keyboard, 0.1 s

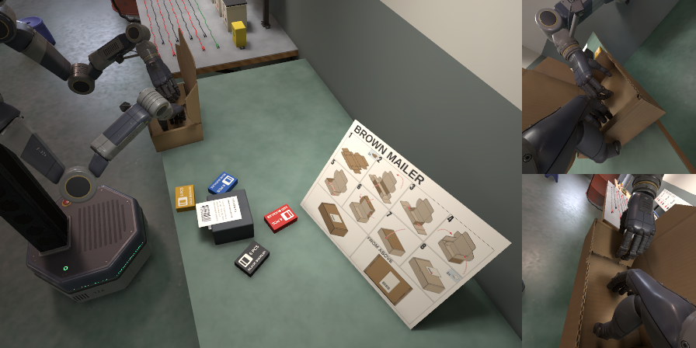R -324 821 892, 1 100 0, 2 0 100, 68, tips 15 6 125, 21 89 125, 4 89 125, -12 91 122, -28 91 108. L -355 796 1045, 26 96 5, -36 5 93, 42, tips 15 -19 124, 21 -77 125, 4 -77 125, -12 -74 122, -27 -76 109. Base. Camera 838, 0 77 64, 100 0 0

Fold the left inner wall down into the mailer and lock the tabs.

R> z3 L> a1 f2 w1 i1 x19 index 0 2 0 middle 0 1 0 ring 0 1 0
